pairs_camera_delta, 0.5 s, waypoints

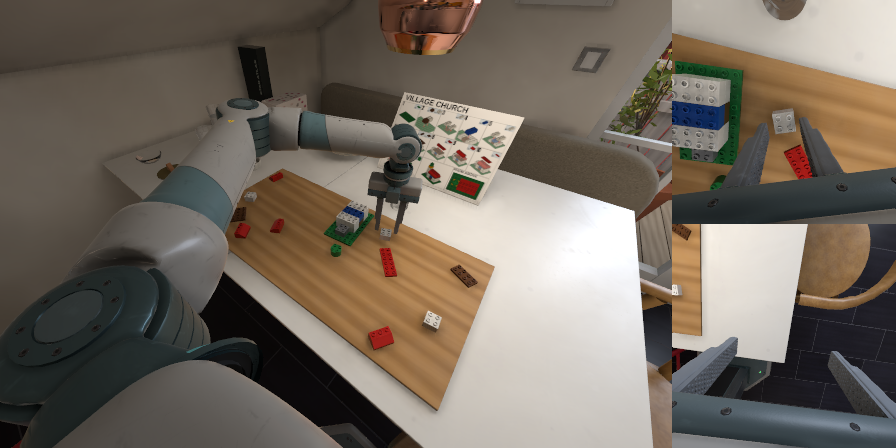R 471 167 173, 0 73 69, 78 43 -45, 128. L 150 8 745, 0 72 69, 96 19 -20, 44. Base. Head 38 43. Camera 572, 0 -73 -69

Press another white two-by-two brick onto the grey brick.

R: rotation rx=-0.1 ry=+0.0 rz=+0.0 | L: position x=+0 y=+19 z=+19 rotation rx=+0.0 ry=-0.4 rz=-0.3 | base forward=+0 left=+0 turn_left=+0.0
